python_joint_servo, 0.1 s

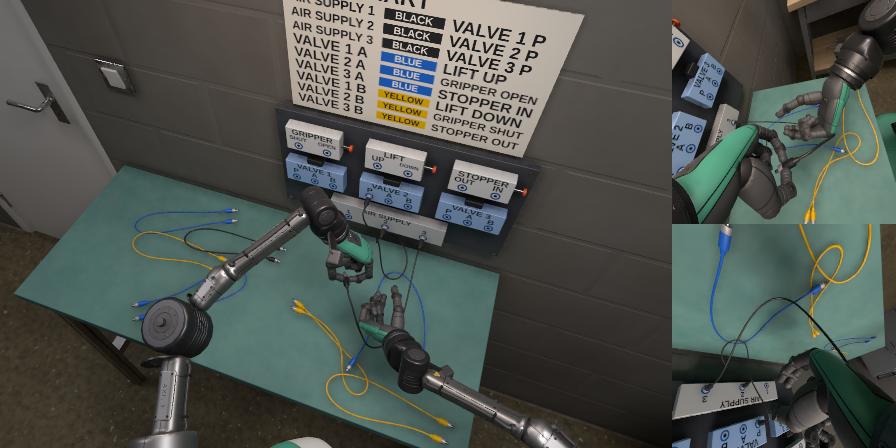R joints 122 37 -111 116 40 -38 -63, 598 15 180, 97 22 0, -13 57 -81, 29, tips 15 25 125, 23 68 125, 7 69 125, -10 40 66, -21 39 60. L joints 112 29 -77 67 103 -93 -16, 579 108 225, -25 20 -95, -46 83 30, 1, tips 19 -35 106, 22 -57 107, 7 -45 63, -10 -43 56, -22 -42 50. Torso joints 181. Base. Camera 102 -47 1104, 56 20 -80, 33 -94 -1
right.servo_j([2.128, 0.653, -1.931, 2.029, 0.704, -0.665, -1.095])
right.gripper.move(0.029)
right.move_thumb(0.015, 0.025, 0.125)
right.move_index(0.023, 0.068, 0.125)
right.move_middle(0.007, 0.069, 0.125)
right.move_ring(-0.010, 0.040, 0.066)
right.move_little(-0.021, 0.039, 0.060)
left.servo_j([1.955, 0.501, -1.340, 1.165, 1.806, -1.627, -0.279])
left.gripper.move(0.001)
left.move_thumb(0.019, -0.035, 0.106)
left.move_index(0.022, -0.057, 0.107)
left.move_middle(0.007, -0.045, 0.063)
left.move_ring(-0.010, -0.043, 0.056)
left.move_little(-0.022, -0.042, 0.050)
torso.move(0.181)
base.move(0.000, 0.000, 0.000)

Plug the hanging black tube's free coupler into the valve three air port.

right.servo_j([2.191, 0.687, -1.909, 2.150, 0.774, -0.669, -1.130])
right.move_middle(0.006, 0.069, 0.125)
right.move_little(-0.021, 0.039, 0.059)
left.servo_j([1.954, 0.501, -1.340, 1.165, 1.806, -1.627, -0.280])
left.gripper.move(0.000)
left.move_thumb(0.021, -0.042, 0.104)
left.move_index(0.021, -0.047, 0.100)
left.move_little(-0.021, -0.041, 0.051)
